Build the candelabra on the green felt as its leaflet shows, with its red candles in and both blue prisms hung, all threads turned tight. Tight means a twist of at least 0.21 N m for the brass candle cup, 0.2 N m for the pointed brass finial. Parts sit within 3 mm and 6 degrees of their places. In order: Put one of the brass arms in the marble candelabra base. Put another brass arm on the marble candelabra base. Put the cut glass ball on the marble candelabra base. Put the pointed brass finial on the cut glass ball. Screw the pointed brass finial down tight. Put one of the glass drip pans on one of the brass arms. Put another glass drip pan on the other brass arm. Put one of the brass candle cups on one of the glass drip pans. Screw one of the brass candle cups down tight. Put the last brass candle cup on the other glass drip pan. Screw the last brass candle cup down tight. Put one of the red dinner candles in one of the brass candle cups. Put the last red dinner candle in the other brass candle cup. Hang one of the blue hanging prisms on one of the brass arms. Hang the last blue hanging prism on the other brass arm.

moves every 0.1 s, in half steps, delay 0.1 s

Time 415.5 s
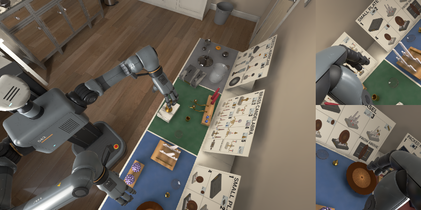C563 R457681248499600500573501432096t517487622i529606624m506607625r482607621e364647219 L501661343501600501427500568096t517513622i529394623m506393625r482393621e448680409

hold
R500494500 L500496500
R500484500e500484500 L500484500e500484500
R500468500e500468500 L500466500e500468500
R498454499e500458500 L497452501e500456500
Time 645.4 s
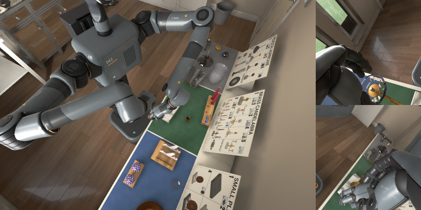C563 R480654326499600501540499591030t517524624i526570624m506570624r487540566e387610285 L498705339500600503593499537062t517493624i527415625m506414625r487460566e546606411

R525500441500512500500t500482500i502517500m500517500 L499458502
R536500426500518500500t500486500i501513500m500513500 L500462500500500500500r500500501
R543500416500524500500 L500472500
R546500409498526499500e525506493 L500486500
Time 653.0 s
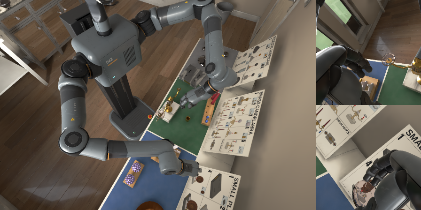C563 R533703269501600500599499489050t517509623i526574624m506576625r487542557e422634282 L540667341500600502593499537061t517492624i527415625m506414625r487460567e547599428

R521458594e513478501 L584446501e496498483
R515478602 L580446502e500506480
R512492605500498500500 L574450501e503516477
R508502608 L565460502
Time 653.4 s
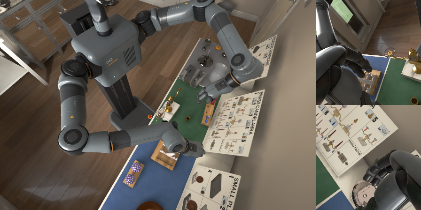C563 R537695289501600499599499489050t517509623i526574624m506576625r487542557e424629282 L558655342500600503593499537061t517492624i527415625m506414625r487460567e547600425

R509502606 L552468501
R508500608499498502500 L537476501
R508500608 L524482499
R508498608500498500500 L513492501
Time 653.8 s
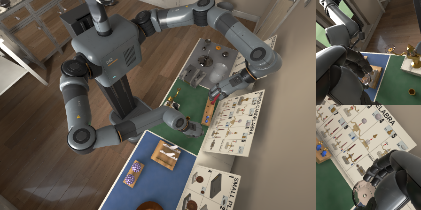C563 R539695313500600498600500491050t517509623i526574624m506576625r487542557e429632284 L569649342500600503593499537061t517492624i527415625m506414625r487460567e547602420

R508500608t500513500r500501499e542510518 L504498500
R504500608500498500500e551508524 L500500500
R499500608e550508526
R496498607500498500500
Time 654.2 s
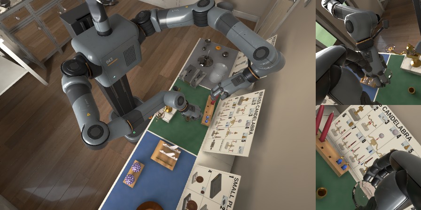C563 R540695336500600498600500492050t516509624i526575624m506577625r486543556e439634288 L570648342500600503593499537061t517492624i527415625m506414625r487460567e546602418

R489500606
R483500606
R478500606
R477500603499498502500e548508540
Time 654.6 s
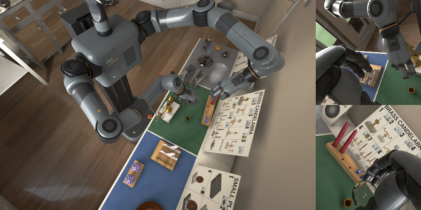C563 R537694360500600498600500492050t516509624i526575624m506577625r486543556e449637295 L570648342500600503593499537061t517492624i527415625m506414625r487460567e546602418

R477500603e550504545
R480500593e546506546
R482502582e538506543
R487512560e528512536
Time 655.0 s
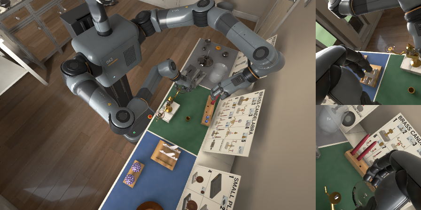C563 R532694381499600498600501493050t516509624i526575624m506577625r486543556e459639304 L570648342500600503593499537061t517492624i527415625m506414625r487460567e546602418

R490522539
R492530518
R498528506
R500518500
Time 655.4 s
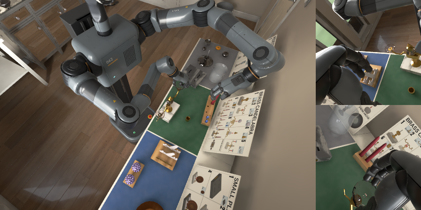C563 R531699388499600498600501493050t516509624i526575624m506577625r486543556e463642310 L570648342500600503593499537061t517492624i527415625m506414625r487460567e546602418

hold
hold
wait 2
R498498499
hold
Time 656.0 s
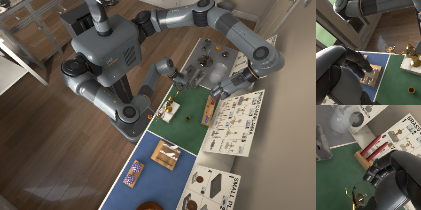C563 R531701388499600498600501493050t516509624i526575624m506577625r486543556e463644310 L570648342500600503593499537061t517492624i527415625m506414625r487460567e546602418

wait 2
R500500500
R500504500499500502500
R500508500501498503500
R499508502
